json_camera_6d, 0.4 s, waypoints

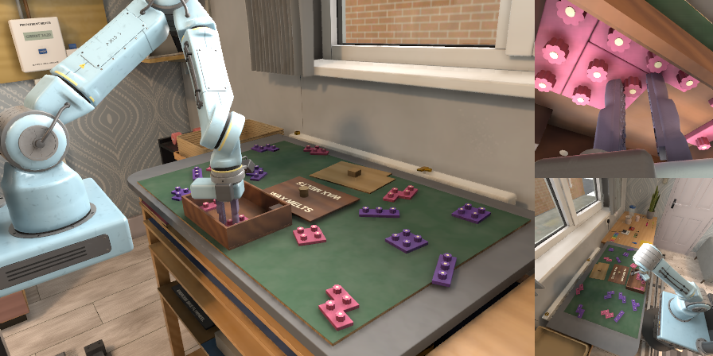R -73 86 893, 8 93 37, -98 0 20, 17. Base. Camera 431, -8 -93 -37
{"arm": {"position": [-0.073, 0.086, 0.893], "rotation": [-0.180, 0.379, -0.908, -0.981, 0.004, 0.196], "gripper": 0.017}, "base": [0.000, 0.000, 0.000]}

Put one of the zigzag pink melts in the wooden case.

{"arm": {"position": [-0.070, 0.056, 0.875], "rotation": [-0.141, 0.379, -0.915, -0.987, 0.018, 0.159], "gripper": 0.017}, "base": [0.000, 0.000, 0.000]}
